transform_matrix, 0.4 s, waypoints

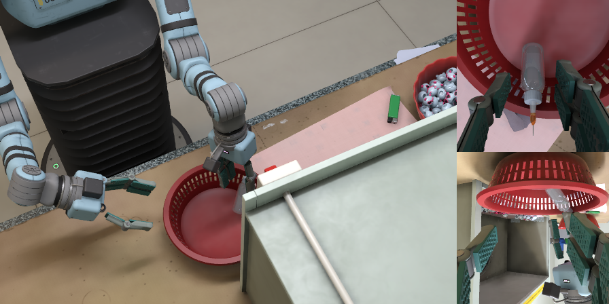R 509 -39 134, 36 81 -46, -91 41 0, 71. L 525 164 101, 21 2 -98, -84 -50 -19, 45. Camera 1103 -139 1304, -46 22 -86, 44 90 -1
right matrix: -0.185 -0.913 0.364 0.509 -0.416 0.409 0.812 -0.039 -0.890 -0.001 -0.455 0.134; gripper: 0.071
left matrix: 0.493 -0.845 0.208 0.525 -0.865 -0.501 0.016 0.164 0.091 -0.188 -0.978 0.101; gripper: 0.045

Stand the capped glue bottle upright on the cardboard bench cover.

right matrix: -0.192 -0.909 0.370 0.508 -0.415 0.417 0.808 -0.039 -0.889 0.001 -0.458 0.134
left matrix: 0.491 -0.846 0.207 0.533 -0.866 -0.499 0.016 0.165 0.090 -0.187 -0.978 0.062
